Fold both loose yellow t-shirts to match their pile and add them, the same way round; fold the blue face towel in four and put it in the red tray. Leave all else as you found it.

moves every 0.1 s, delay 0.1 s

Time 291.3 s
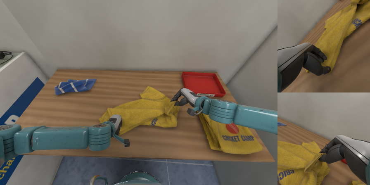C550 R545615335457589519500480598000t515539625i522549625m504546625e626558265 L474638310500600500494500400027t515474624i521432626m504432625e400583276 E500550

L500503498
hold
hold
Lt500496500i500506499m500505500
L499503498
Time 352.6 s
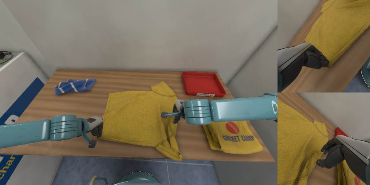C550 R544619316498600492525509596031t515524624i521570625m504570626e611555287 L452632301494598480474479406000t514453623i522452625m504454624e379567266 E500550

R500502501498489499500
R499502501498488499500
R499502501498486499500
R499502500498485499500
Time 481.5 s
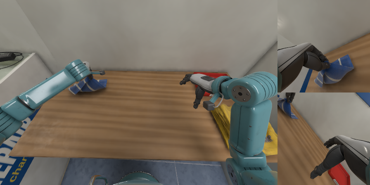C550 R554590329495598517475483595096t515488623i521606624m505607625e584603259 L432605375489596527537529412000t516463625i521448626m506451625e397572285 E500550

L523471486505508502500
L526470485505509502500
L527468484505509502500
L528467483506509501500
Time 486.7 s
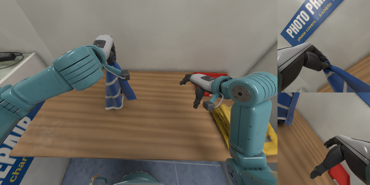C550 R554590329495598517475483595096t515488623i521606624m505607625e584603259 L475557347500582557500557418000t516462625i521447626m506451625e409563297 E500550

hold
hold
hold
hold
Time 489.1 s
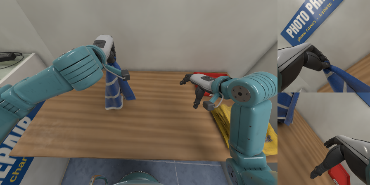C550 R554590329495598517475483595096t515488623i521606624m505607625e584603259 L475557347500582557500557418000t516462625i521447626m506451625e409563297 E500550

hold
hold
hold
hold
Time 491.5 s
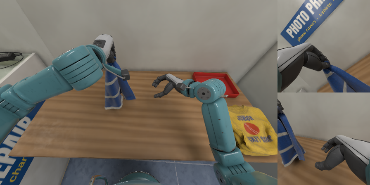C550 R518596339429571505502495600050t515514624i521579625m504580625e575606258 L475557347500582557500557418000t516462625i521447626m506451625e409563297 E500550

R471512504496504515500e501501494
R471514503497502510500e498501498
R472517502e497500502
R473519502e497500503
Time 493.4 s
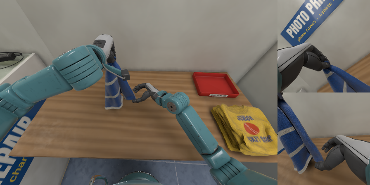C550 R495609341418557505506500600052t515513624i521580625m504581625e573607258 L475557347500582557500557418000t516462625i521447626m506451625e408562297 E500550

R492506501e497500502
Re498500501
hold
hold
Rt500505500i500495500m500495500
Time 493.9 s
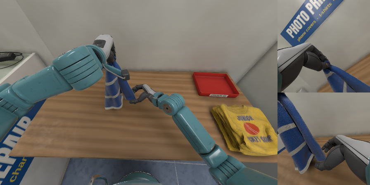C550 R492611342418557505506500600052t515513624i521580625m504581625e572606259 L475557347500582557500557418000t516462625i521447626m506451625e408562297 E500550

hold
Rt500505500i500495500m500495500
Rt500504500i500495500m500495500
Rt500504500i500495500m500495500
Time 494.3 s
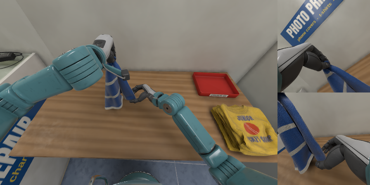C550 R492611342418557505506500600040t516519624i521574625m504574625e572606259 L475557347500582557500557418000t516462625i521447626m506451625e408562297 E500550

Rt500504500i500495500m500495500
Rt500504500i500495500m500495500
Rt500504500i500495500m500495500
Rt499505500i500495500m500495500
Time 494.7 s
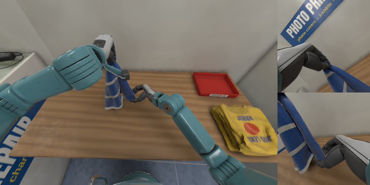C550 R492611342418557505506500600029t516523625i521568626m504568625e572606259 L475557347500582557500557418000t516462625i521447626m506451625e408562297 E500550

Rt499505500i500495500m500495500
Rt500505500i500494500m500495500
Rt500505500i500494500m500495500
Rt500505500i500494500m500495500
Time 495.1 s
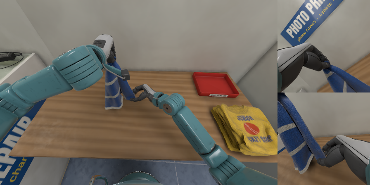C550 R492611342418557505506500600017t515529625i521561626m504562625e572606259 L475557347500582557500557418000t516462625i521447626m506451625e408562297 E500550

Rt500505500i500494500m500495500
Rt500505500i500494500m500495500
Rt500505500i500494500m500495500
Rt500505500i500493500m500495500
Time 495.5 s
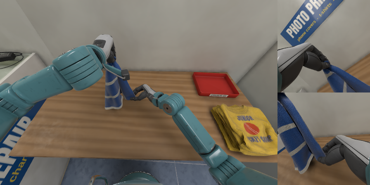C550 R492611342418557505506500600004t515535625i521554626m504556626e572606259 L475557347500582557500557418000t516462625i521447626m506451625e408562297 E500550

Rt500505500i500493499m500495500
Rt500506500m500494500
Rt500508499m500494499
Rt500510497i499492498m500497499
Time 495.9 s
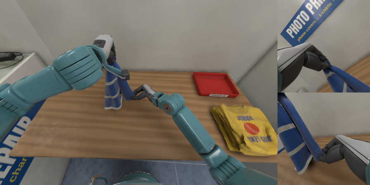C550 R492611342418557505506500600000t515537626i522552626m504550626e572606259 L475557347500582557500557418000t516462625i521447626m506451625e408562297 E500550

Rt502524491i497483493m501493496
Rt504536482i496475487m501489493
Rt504540479i494474486m501487492
Ri492476487m501489493
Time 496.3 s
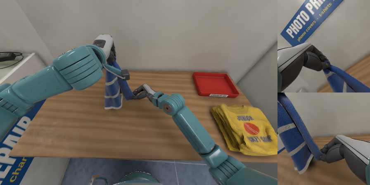C550 R492611342418557505506500600000t516539625i523550626m504547624e572606259 L475557347500582557500557418000t516462625i521447626m506451625e408562297 E500550

Ri495474486
Ri495474486
hold
Rm502490494
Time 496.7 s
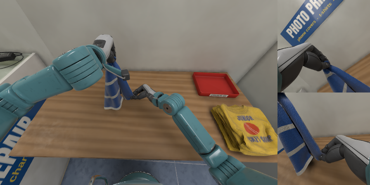C550 R492611342418557505506500600000t515539625i522550626m503547624e572606259 L475557347500582557500557418000t516462625i521447626m506451625e408562297 E500550

R500500501
hold
hold
hold
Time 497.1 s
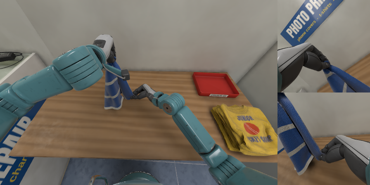C550 R492611342418557505506500600000t515539625i522550626m503547624e572606259 L475557347500582557500557418000t516462625i521447626m506451625e408562297 E500550

hold
hold
hold
hold
hold
hold
R500500501
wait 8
R510495499502500496500 L500501500
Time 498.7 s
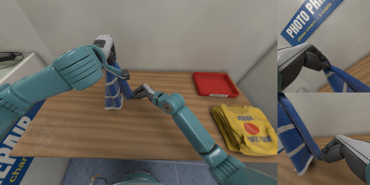C550 R492611342418557505506500600000t515539625i522550626m503547624e572606259 L475557347500582557500557418000t516462625i521447626m506451625e408562297 E500550

R520489498504499491500 L499502500499500500500
R526485498505498488500 L498503500
R527483498505498487500 L498504501498500500500
R527480498506498486500 L498504501
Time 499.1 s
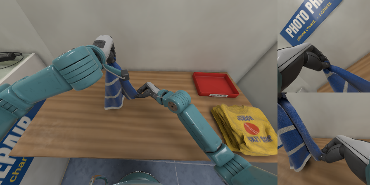C550 R501607341426567507504494600000t515539625i522550626m503547624e580604261 L474558347500583556500556417000t516462625i521447626m506451625e407563296 E500550

R527477499507498485500 L498504500498500500500
R526474499507499484500 L498504499498500500500
R524472499507502483500 L497504498498500500500
R522470499508503483500 L497504497497500500500
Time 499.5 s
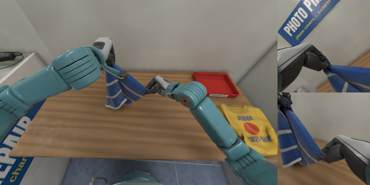C550 R513597341443581514500483599000t515540625i522550626m503547624e587598267 L474560347500584554501554416000t516462625i521447626m506451625e407564296 E500550

R520469498509504483500 L497504495497500500500
R517468498509504483500 L498504495498500501500
R513468499508504483500e501481526 L499504495498500501500
R511469500508505484500 L499504496497500500500
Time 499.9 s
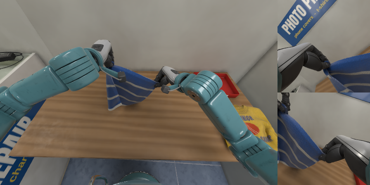C550 R522584341465589528500470595000t515540625i522550626m503547624e589592276 L473562345499586551500551414000t516462625i521447626m506451625e406564295 E500550

R509470500508506485500 L500504496
R507472500508506486500 L500503496499500500500
R505474501507505487500 L499503496499500500500
R504477501507505488500 L499503497498500500500
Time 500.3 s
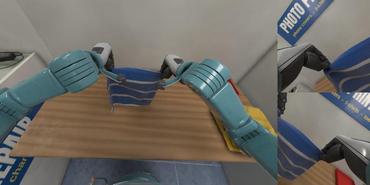C550 R526572341487591541501459591000t515540625i522550626m503547624e586585286 L473564343500587549500549413000t517462625i521447626m506451625e406565295 E500550

R503480501506504490500 L499503498
R502488501503502494500
R501495501501501498500
hold
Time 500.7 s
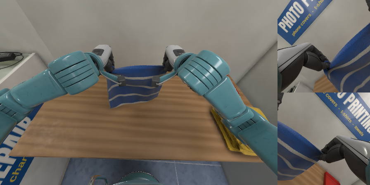C550 R527565342500588547499453588000t515540625i522550626m503547624e583581290 L473564342500588547500547412000t517462625i522447626m506451625e406565295 E500550

hold
hold
hold
hold
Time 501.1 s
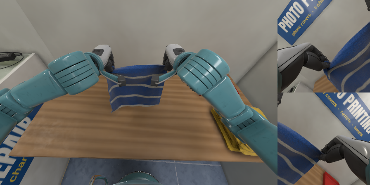C550 R527564342500588547500453588000t515540625i522550626m503547624e583580290 L473564342500588547500547412000t517462625i522447626m506451625e406565295 E500550

hold
hold
hold
hold
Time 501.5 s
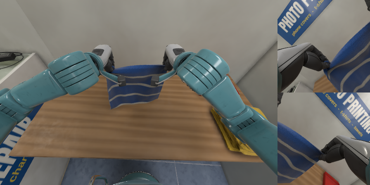C550 R527564342500588547500453588000t515540625i522550626m503547624e583580290 L473564342500588547500547412000t517462625i522447626m506451625e406565295 E500550

hold
hold
hold
hold
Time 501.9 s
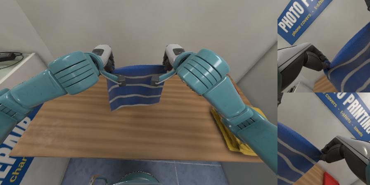C550 R527564342500588547500453588000t515540625i522550626m503547624e583580290 L473564342500588547500547412000t517462625i522447626m506451625e406565295 E500550

hold
hold
hold
hold
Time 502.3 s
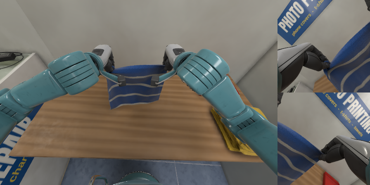C550 R527564342500588547500453588000t515540625i522550626m503547624e583580290 L473564342500588547500547412000t517462625i522447626m506451625e406565295 E500550

hold
hold
hold
hold
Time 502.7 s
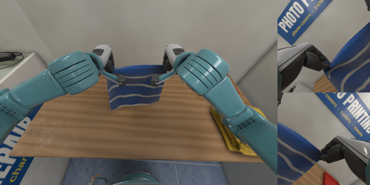C550 R527564342500588547500453588000t515540625i522550626m503547624e583580290 L473564342500588547500547412000t517462625i522447626m506451625e406565295 E500550

hold
hold
hold
hold
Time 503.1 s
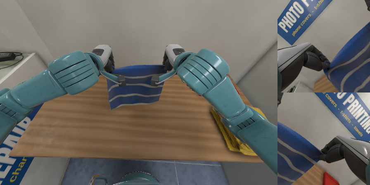C550 R527564342500588547500453588000t515540625i522550626m503547624e583580290 L473564342500588547500547412000t517462625i522447626m506451625e406565295 E500550

hold
hold
hold
hold
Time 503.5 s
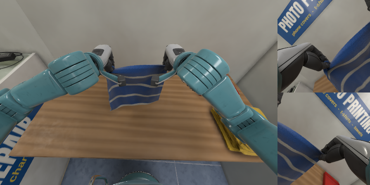C550 R527564342500588547500453588000t515540625i522550626m503547624e583580290 L473564342500588547500547412000t517462625i522447626m506451625e406565295 E500550

hold
hold
hold
hold
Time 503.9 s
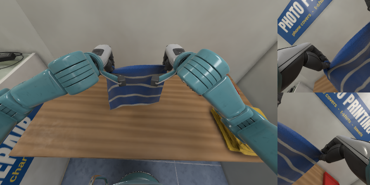C550 R527564342500588547500453588000t515540625i522550626m503547624e583580290 L473564342500588547500547412000t517462625i522447626m506451625e406565295 E500550

hold
hold
hold
hold
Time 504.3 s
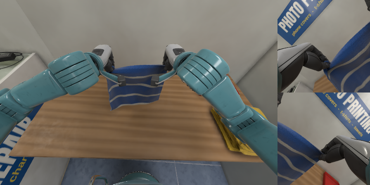C550 R527564342500588547500453588000t515540625i522550626m503547624e583580290 L473564342500588547500547412000t517462625i522447626m506451625e406565295 E500550

hold
hold
hold
hold
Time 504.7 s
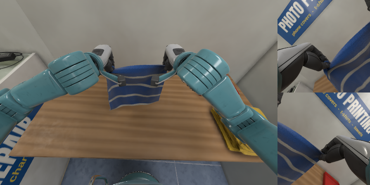C550 R527564342500588547500453588000t515540625i522550626m503547624e583580290 L473564342500588547500547412000t517462625i522447626m506451625e406565295 E500550

hold
R501501501 L498501501500501501500
R501502507499499500500 L498501506499505501500
R501502514499498500500 L497501513499510501500
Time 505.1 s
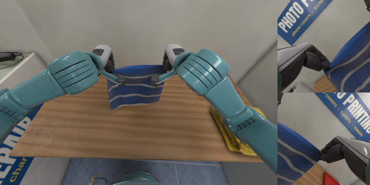C550 R527565343500588547499453588000t515540625i522550626m503547624e583580290 L473565343501588547497547412000t517462625i522447626m506451625e405565294 E500550

R502503520499497500500 L497503520499513501500
R502505523498496500500 L497505523498516501500
R502506525498496500500 L497506526498518500500
R501507527499496501500e506496501 L497506528499518500500
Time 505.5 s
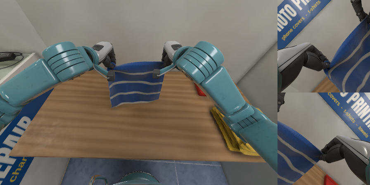C550 R527566352498589545495455589000t515540625i522550626m503547624e584579291 L473566352511590543477544413000t517462625i522447626m506451625e398564290 E500550

R501509529499497501500 L496507529500516500500
R502510530499498500500 L497508529500512500500e493494498
R501511529 L497510529500507500500
R501513527500499501500 L498512528
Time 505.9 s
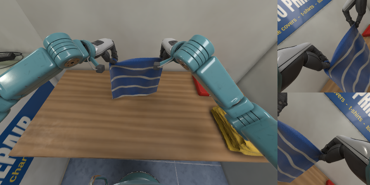C550 R527570364497590543492457590000t515540625i522550626m503547624e584578292 L473570363518590540463544418000t517462625i522447627m506451625e396562289 E500550

R501514525 L498513525
R502513521 L498512521
R501508513 L498508513
hold
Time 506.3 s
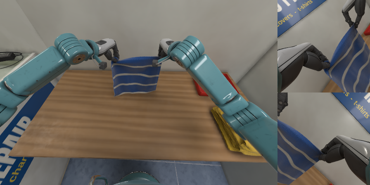C550 R527574372496590543492457590000t515540625i522550626m503547624e583578292 L473574372518590540462544418000t517462625i522447627m506451625e399563290 E500550

hold
hold
R502502501500500500500
hold
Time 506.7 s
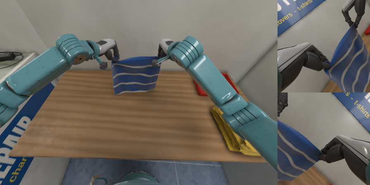C550 R527574372496590543492456590000t515540625i522550626m503547624e583578292 L473574372518590540462544418000t517462625i522447627m506451625e399563291 E500550

hold
R501501500
hold
hold
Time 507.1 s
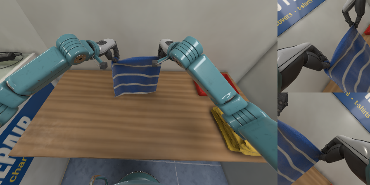C550 R527574372496590544492456590000t515540625i522550626m503547624e583578292 L473574372518590540462544419000t517462625i522447627m506451625e399563291 E500550

hold
hold
hold
hold
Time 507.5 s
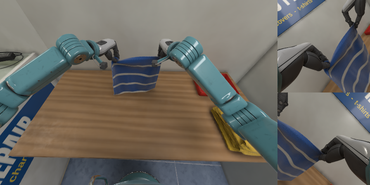C550 R527574372496590544492456590000t515540625i522550626m503547624e583578292 L473574372518590540462544419000t517462625i522447627m506451625e399563291 E500550

hold
hold
hold
hold
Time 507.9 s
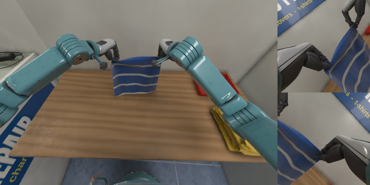C550 R527574372496590544492456590000t515540625i522550626m503547624e583578292 L473574372518590540462544419000t517462625i522447627m506451625e399563291 E500550

hold
hold
hold
hold
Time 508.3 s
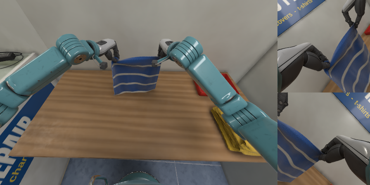C550 R527574372496590544492456590000t515540625i522550626m503547624e583578292 L473574372518590540462544419000t517462625i522447627m506451625e399563291 E500550

hold
hold
hold
hold
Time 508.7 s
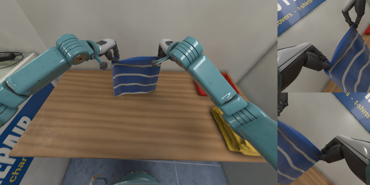C550 R527574372496590544492456590000t515540625i522550626m503547624e583578292 L473574372518590540462544419000t517462625i522447627m506451625e399563291 E500550

hold
hold
hold
hold
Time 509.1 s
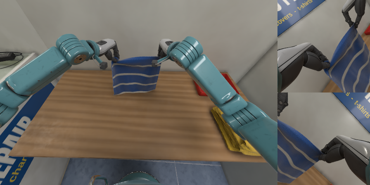C550 R527574372496590544492456590000t515540625i522550626m503547624e583578292 L473574372518590540462544419000t517462625i522447627m506451625e399563291 E500550

hold
hold
hold
hold
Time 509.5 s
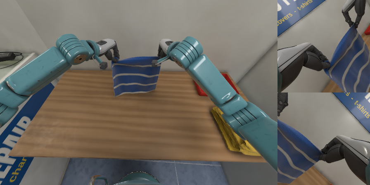C550 R527574372496590544492456590000t515540625i522550626m503547624e583578292 L473574372518590540462544419000t517462625i522447627m506451625e399563291 E500550

hold
hold
hold
hold
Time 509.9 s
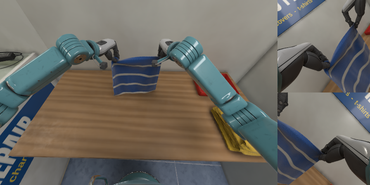C550 R527574372496590544492456590000t515540625i522550626m503547624e583578292 L473574372518590540462544419000t517462625i522447627m506451625e399563291 E500550

hold
hold
hold
R502507496 L499506497
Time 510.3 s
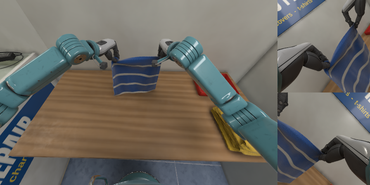C550 R527574372496590544492456590000t515540625i522550626m503547624e583578292 L473574372518590540462544419000t517462625i522447627m506451625e399563291 E500550

R502513492 L499513492
R501518488 L499517488
R501518486 L498517486
R501518484 L498517484
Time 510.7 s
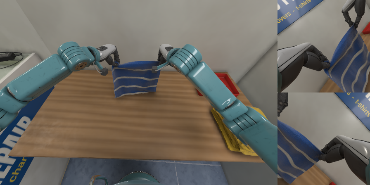C550 R527580367496590544492456590000t515540625i522550626m503547624e585582288 L473580368518590540462544419000t517462625i522447627m506451625e397567287 E500550

R501518482 L499517482
R501518479 L499517479
R501517476e510510483 L498517477
R501517475e511510482 L498517475
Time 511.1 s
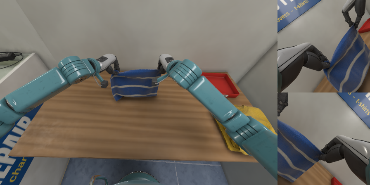C550 R527587359496590544492456589000t515540625i522550626m503547624e588587282 L473587359518590540462544419000t517462625i522447627m506451625e394571282 E500550

R501518475e510511481 L499518474
R501521475e509512480 L499519475
R501521475 L499520476
R501521475 L498521476
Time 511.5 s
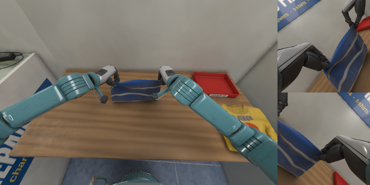C550 R527595349496590544492456589000t515540625i522550626m503547624e591592274 L473595349518590540462544419000t517462625i522447627m506451625e391576275 E500550

R501521476 L499521476
R501522477 L499521476
R501522477 L499521477
R501520477 L499520477e494505484
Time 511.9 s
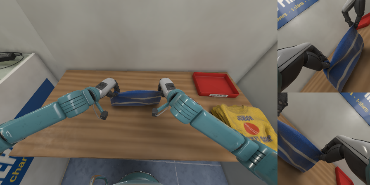C550 R527603339496590544492456589000t515540625i522550626m503547624e593596265 L473603339518590540462544419000t517462625i522447627m506451625e389581267 E500550

R501520477 L499519478e494504484
R501519478 L498518479e495506483
R501519479 L498517480
R501517480 L499516481
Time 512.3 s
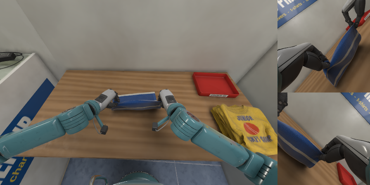C550 R527611330496590544492456589000t515540625i522550626m503547624e596599257 L473611330518590540462544419000t517462625i522447627m506451625e387583260 E500550

R501516482e506502484 L499515482
R501515483e506501486 L499514483
R501513486e505501487 L499513486
R501508491e503501491 L499508492
